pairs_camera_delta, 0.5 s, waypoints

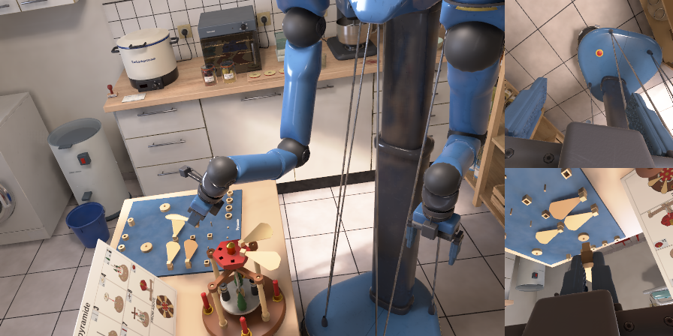R -162 142 1180, -40 60 70, -37 59 -72, 12. L 451 206 1058, 14 81 57, -75 -29 59, 94. Base. Camera 1008, -14 -81 -57

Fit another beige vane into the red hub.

R: position x=+42 y=+16 z=-106 rotation rx=-4.1 ry=-26.3 rz=-17.9 grip=-12 | L: position x=+0 y=+0 z=+0
